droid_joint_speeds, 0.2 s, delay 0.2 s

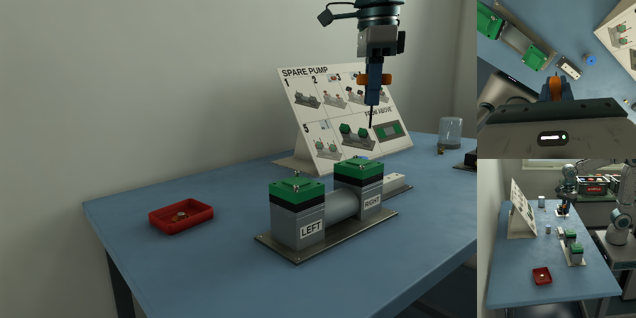R joints 7 -2 10 112 1 69 -43, 433 20 204, 2 1 -100, 71 -70 1, 15. Torso joints 430. Base. Camera 44 563 275, 82 -51 -26, -55 -83 -6

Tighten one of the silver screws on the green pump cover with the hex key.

[-0.30, 0.14, 0.26, -0.15, -0.07, 0.07, -1.15, 1.00, 0.000, 0.000, 0.000, 0.00]
